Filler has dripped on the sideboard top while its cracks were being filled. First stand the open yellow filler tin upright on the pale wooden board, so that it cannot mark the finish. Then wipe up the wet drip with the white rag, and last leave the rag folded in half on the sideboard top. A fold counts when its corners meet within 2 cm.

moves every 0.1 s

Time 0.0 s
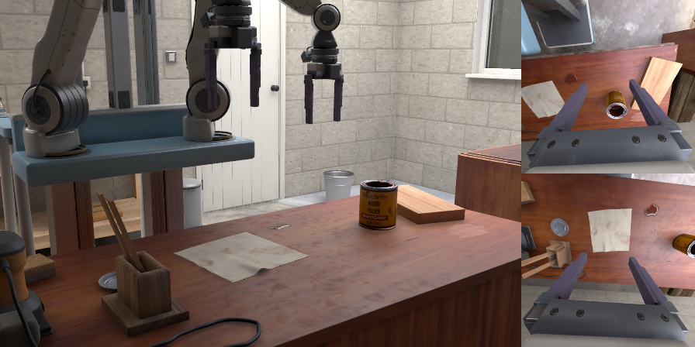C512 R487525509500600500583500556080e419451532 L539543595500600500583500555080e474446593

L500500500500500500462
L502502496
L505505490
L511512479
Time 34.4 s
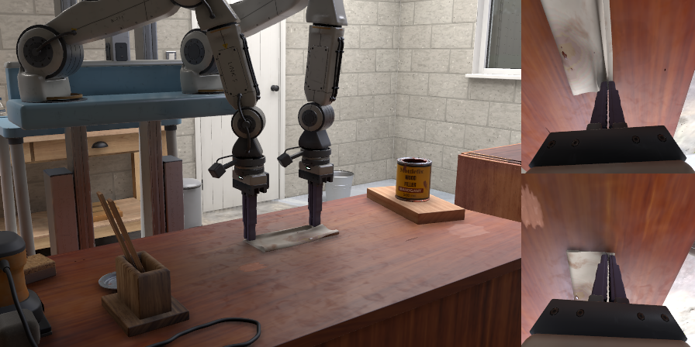C512 R494599532500600500448500585002e466467534 L531599554500600500448500585002e530461555

hold
hold
hold
hold
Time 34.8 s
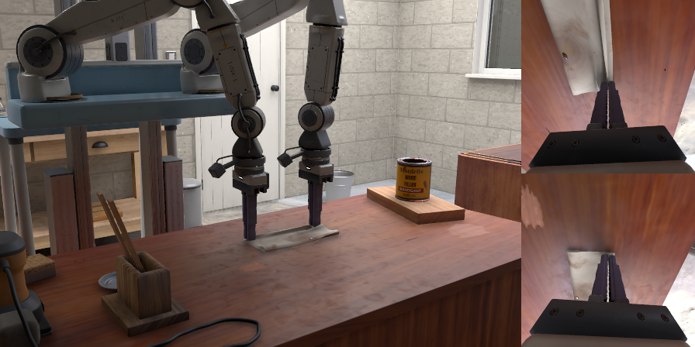C512 R494599532500600500448500585002e466467534 L531599554500600500448500585002e530461555

hold
hold
hold
hold
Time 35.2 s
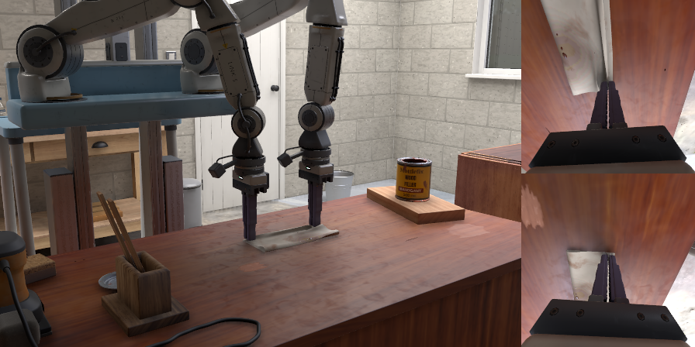C512 R494599532500600500448500585002e466467534 L531599554500600500448500585002e530461555

hold
hold
hold
hold
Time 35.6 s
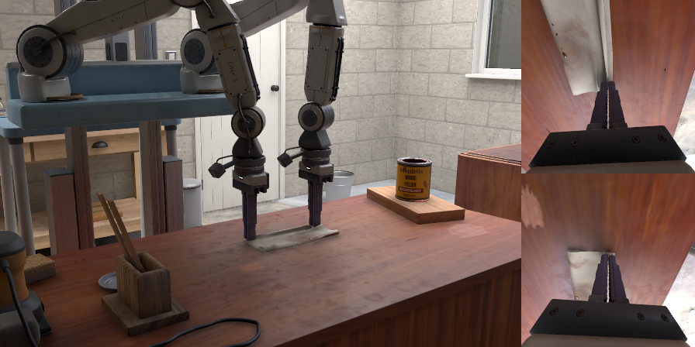C512 R494599532500600500448500585002e466467534 L531599554500600500448500585002e530461555

hold
hold
hold
hold
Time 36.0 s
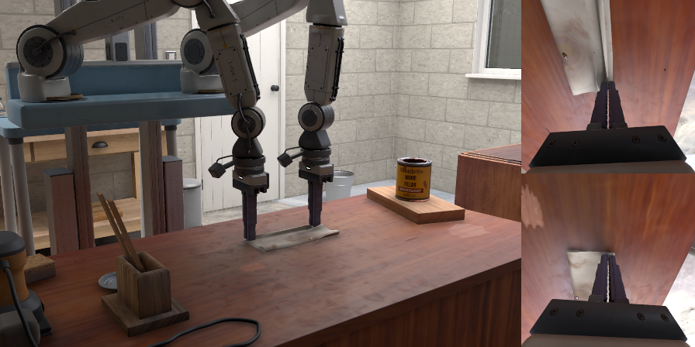C512 R494599532500600500448500585002e466467534 L531599554500600500448500585002e530461555

hold
hold
hold
hold
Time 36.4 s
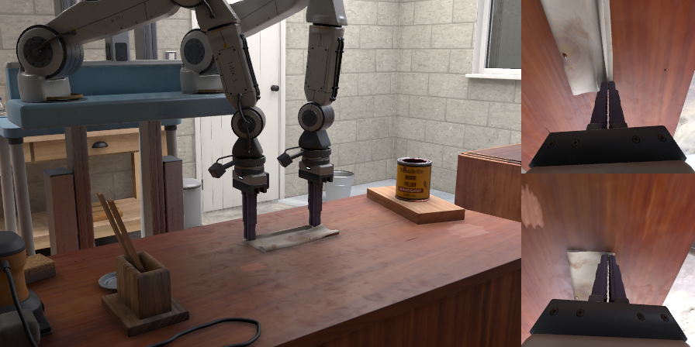C512 R494599532500600500448500585002e466467534 L531599554500600500448500585002e530461555

hold
hold
hold
hold
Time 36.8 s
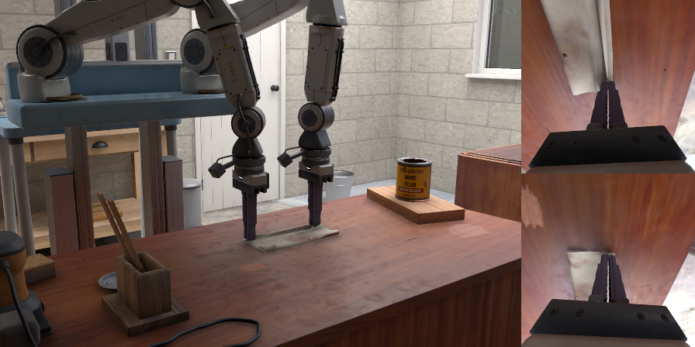C512 R494599532500600500448500585002e466467534 L531599554500600500448500585002e530461555

hold
hold
hold
hold
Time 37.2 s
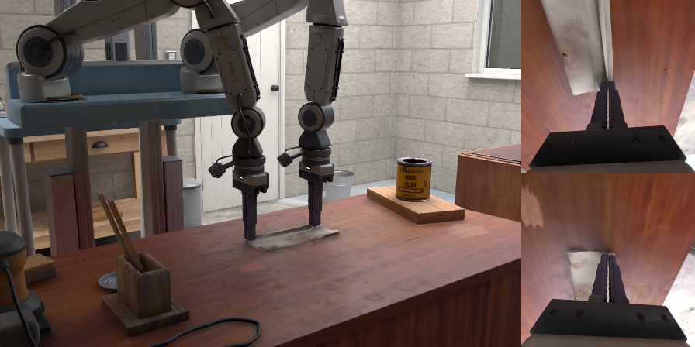C512 R494599532500600500448500585002e466467534 L531599554500600500448500585002e530461555

hold
hold
hold
hold
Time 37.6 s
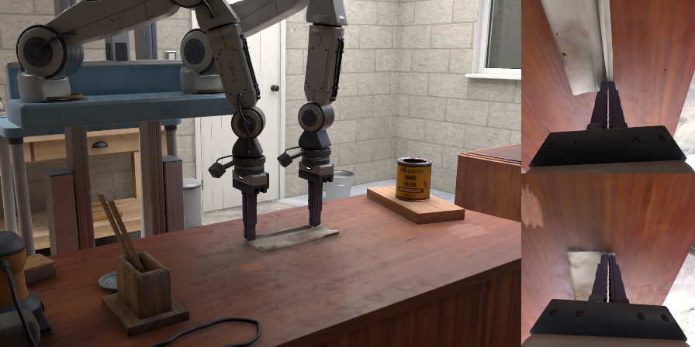C512 R494599532500600500448500585002e466467534 L531599554500600500448500585002e530461555

hold
hold
hold
hold
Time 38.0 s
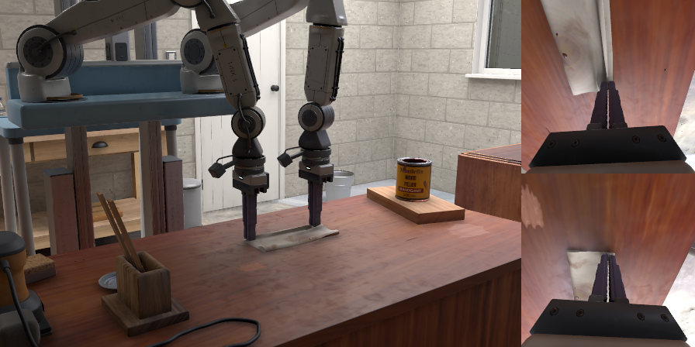C512 R494599532500600500448500585002e466467534 L531599554500600500448500585002e530461555

hold
hold
hold
hold
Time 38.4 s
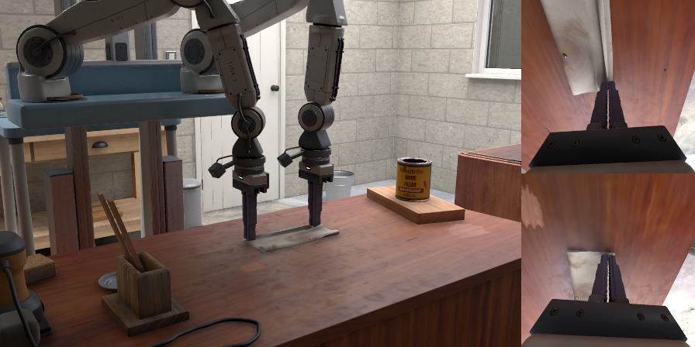C512 R494599532500600500448500585002e466467534 L531599554500600500448500585002e530461555

hold
hold
hold
hold
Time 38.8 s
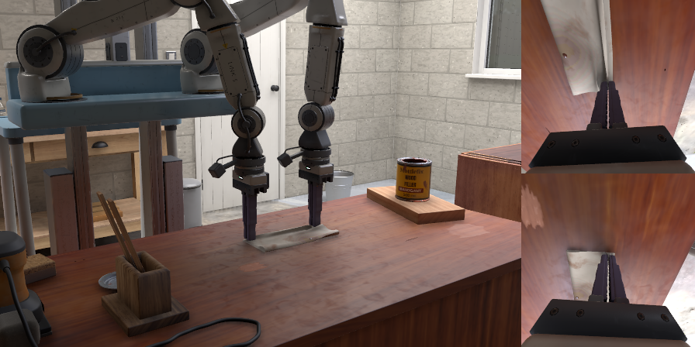C512 R494599532500600500448500585002e466467534 L531599554500600500448500585002e530461555

hold
hold
hold
hold
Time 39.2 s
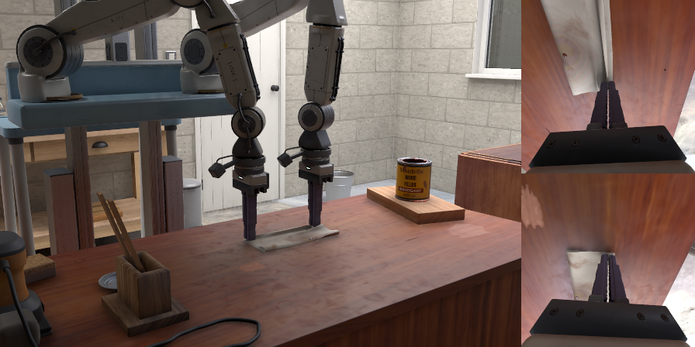C512 R494599532500600500448500585002e466467534 L531599554500600500448500585002e530461555

hold
hold
hold
hold
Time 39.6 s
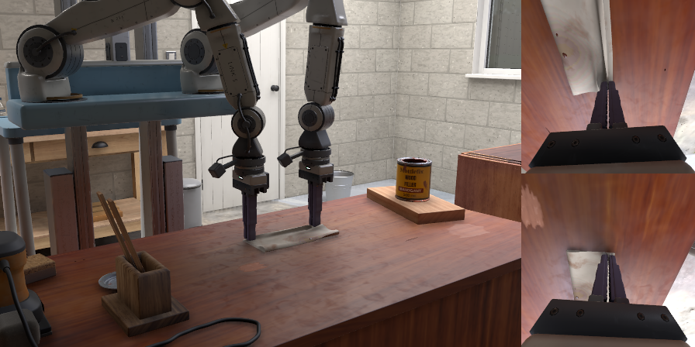C512 R494599532500600500448500585002e466467534 L531599554500600500448500585002e530461555

hold
hold
hold
hold
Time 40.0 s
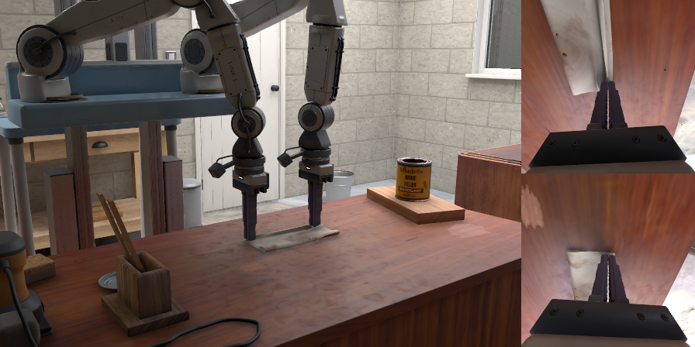C512 R494599532500600500448500585002e466467534 L531599554500600500448500585002e530461555

hold
hold
hold
hold
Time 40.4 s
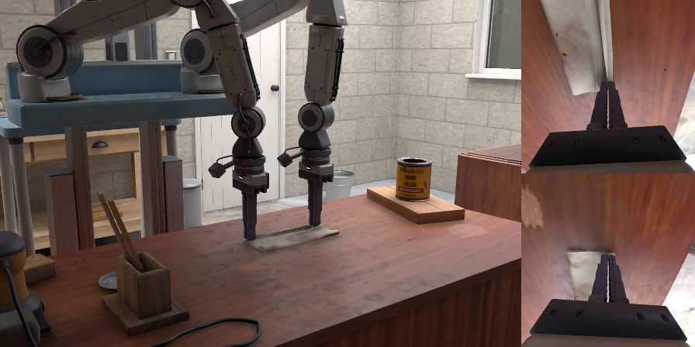C512 R494599532500600500448500585002e466467534 L531599554500600500448500585002e530461555

R500500500500500500522 L500500500500500500522
hold
hold
hold
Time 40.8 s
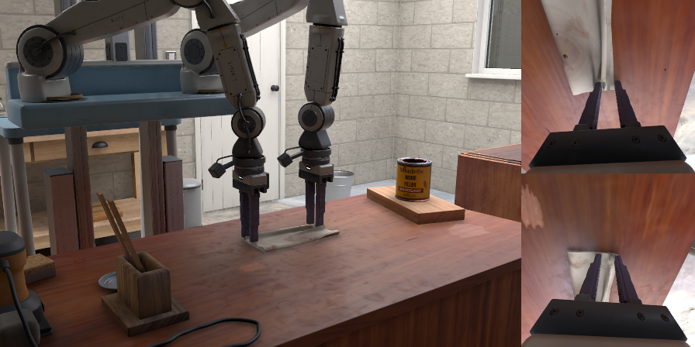C512 R494599532500600500448500585024e466467534 L531599554500600500448500585024e530461555

hold
hold
hold
hold
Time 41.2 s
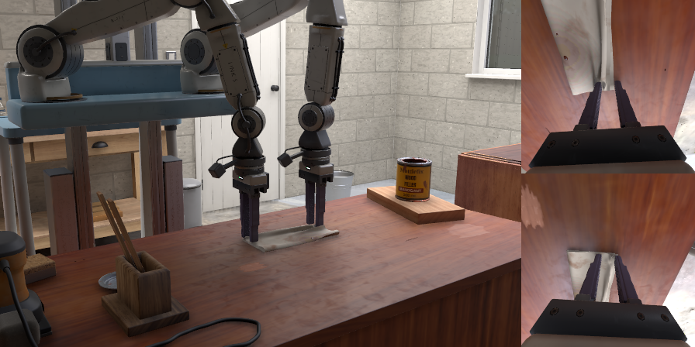C512 R494599532500600500448500585024e466467534 L531599554500600500448500585024e530461555

hold
hold
hold
hold
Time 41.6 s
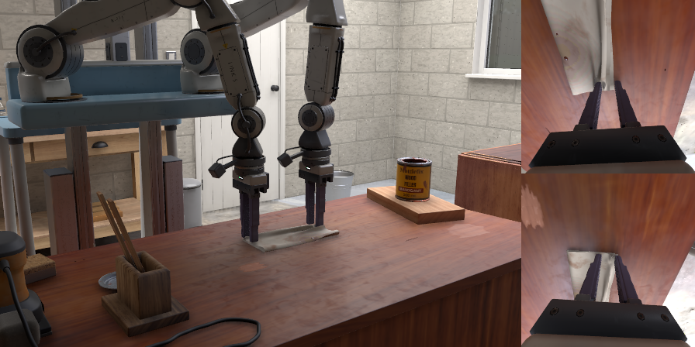C512 R494599532500600500448500585024e466467534 L531599554500600500448500585024e530461555

hold
hold
hold
hold
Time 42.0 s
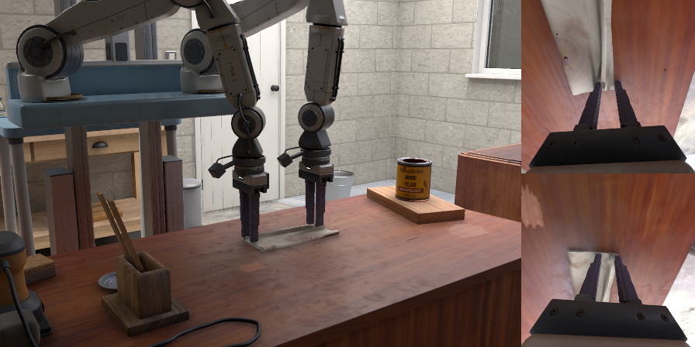C512 R494599532500600500448500585024e466467534 L531599554500600500448500585024e530461555

hold
hold
hold
hold
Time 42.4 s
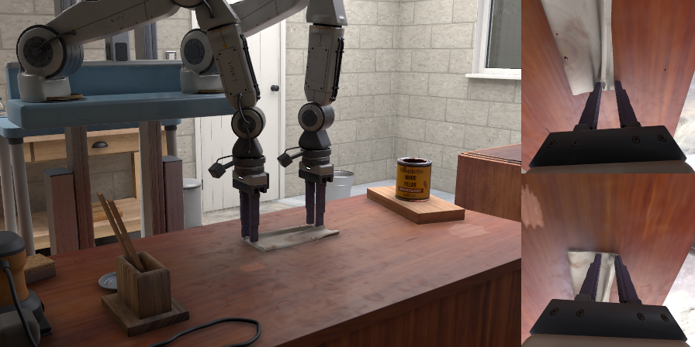C512 R494599532500600500448500585024e466467534 L531599554500600500448500585024e530461555

hold
hold
hold
hold
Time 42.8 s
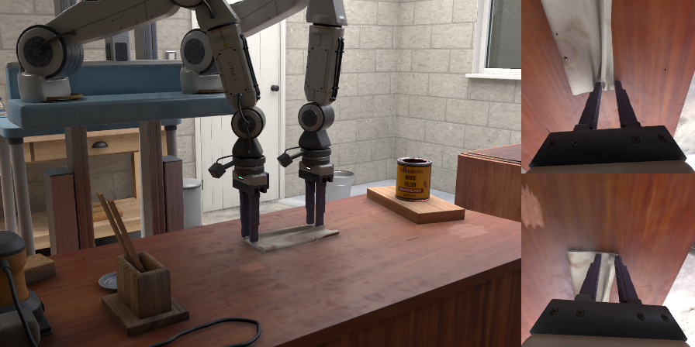C512 R494599532500600500448500585024e466467534 L531599554500600500448500585024e530461555

hold
hold
hold
hold
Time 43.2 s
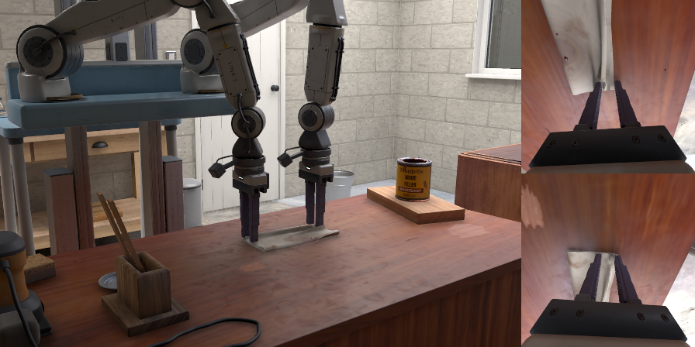C512 R494599532500600500448500585024e466467534 L531599554500600500448500585024e530461555

hold
hold
hold
hold
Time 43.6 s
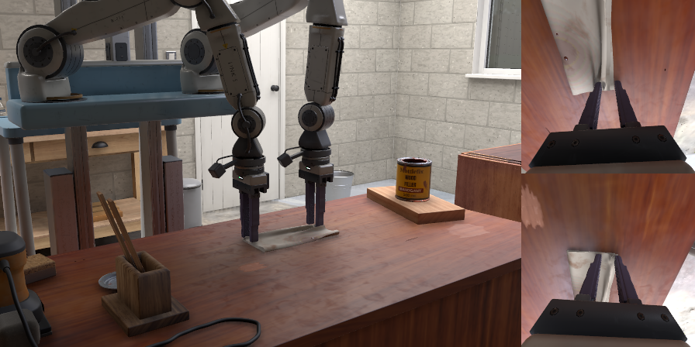C512 R494599532500600500448500585024e466467534 L531599554500600500448500585024e530461555

hold
hold
hold
hold
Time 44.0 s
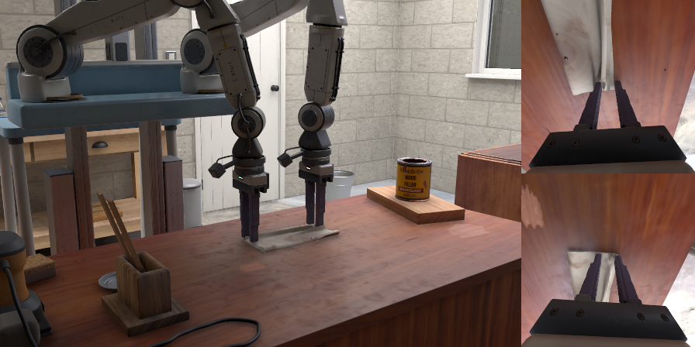C512 R494599532500600500448500585024e466467534 L531599554500600500448500585024e530461555

hold
hold
hold
hold
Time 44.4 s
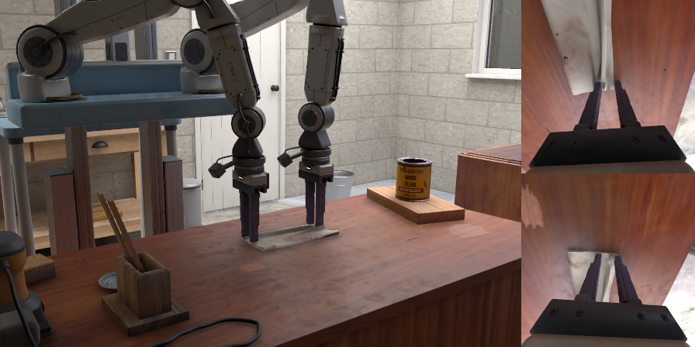C512 R494599532500600500448500585024e466467534 L531599554500600500448500585024e530461555

hold
hold
hold
hold
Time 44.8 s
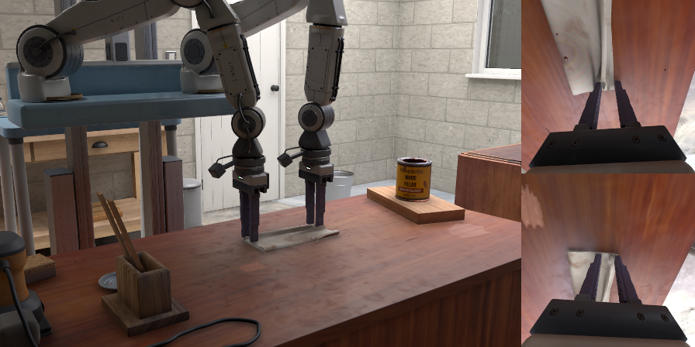C512 R494599532500600500448500585024e466467534 L531599554500600500448500585024e530461555

hold
hold
hold
hold
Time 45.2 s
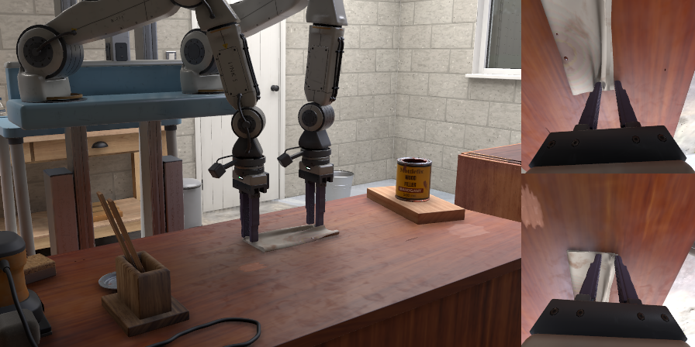C512 R494599532500600500448500585024e466467534 L531599554500600500448500585024e530461555

hold
hold
hold
hold
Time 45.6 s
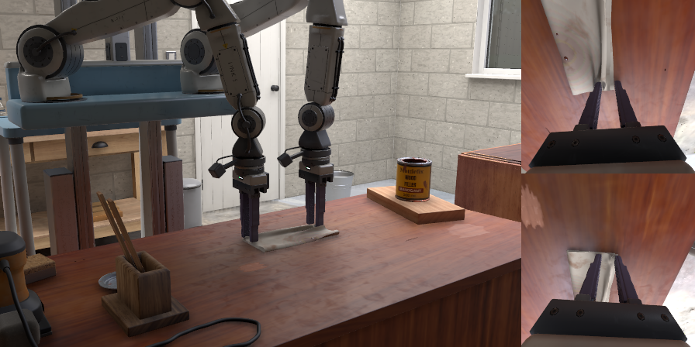C512 R494599532500600500448500585024e466467534 L531599554500600500448500585024e530461555

R500493500 L500494500
R500486500 L500486500
R501472498 L501473499
R501462497 L502461497
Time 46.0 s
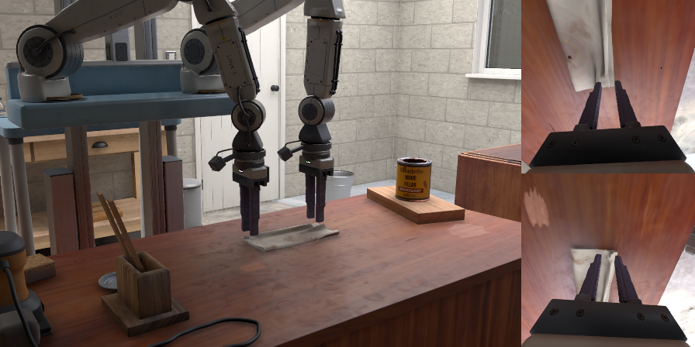C512 R494594531500600500448500585024e465464534 L531594554500600500448500585024e529458556

R503452493 L504453494
R505448491 L505448491
R506448489 L506448489
R507451489 L507450488
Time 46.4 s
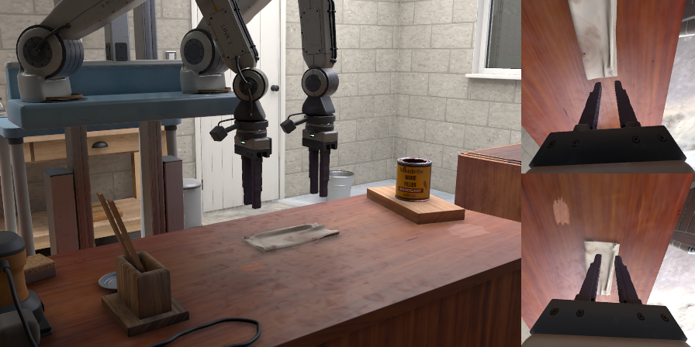C512 R495577528500600500448500585024e458452533 L533577551501600500448501585024e519444560

R506460491 L506459490
R504470493 L504470493
R502482496 L502483496
hold
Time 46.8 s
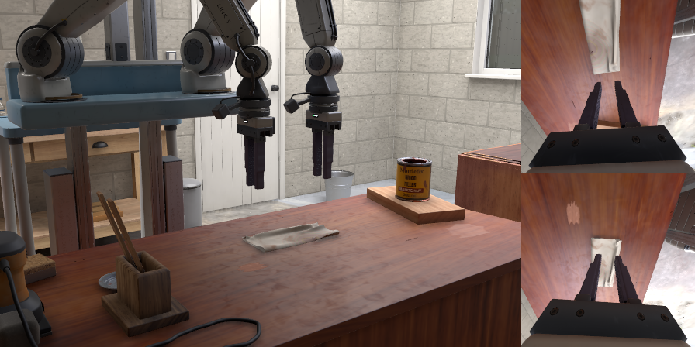C512 R497568526500600500448500585024e453446533 L534568549500600500448501585024e512436564

hold
hold
hold
hold
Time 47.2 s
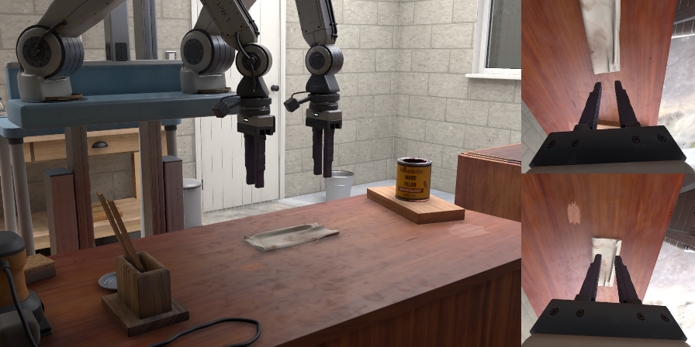C512 R497568526500600500448500585024e453446533 L534568549500600500448500585024e512436564

hold
hold
hold
hold
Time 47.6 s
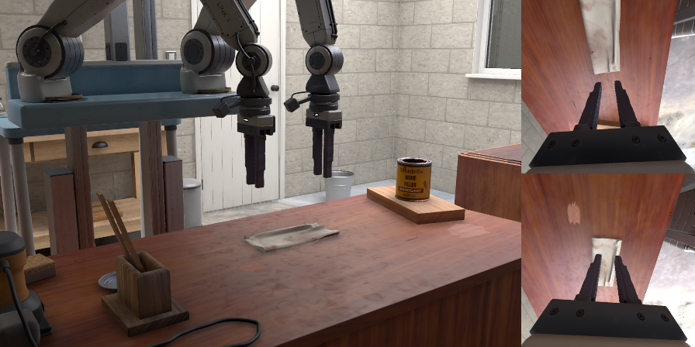C512 R497568526500600500448500585024e453446533 L534568549500600500448500585024e512436564

hold
hold
hold
hold
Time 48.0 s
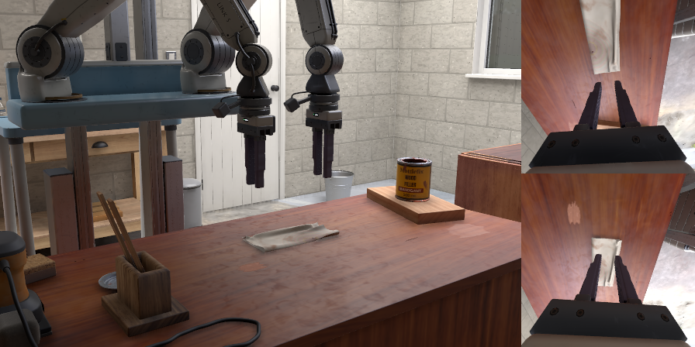C512 R497568526500600500448500585024e453446533 L534568549500600500448500585024e512436564

hold
hold
hold
hold
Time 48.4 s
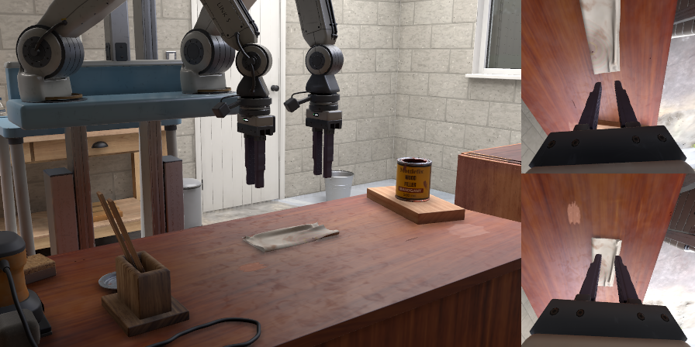C512 R497568526500600500448500585024e453446533 L534568549500600500448500585024e512436564

done
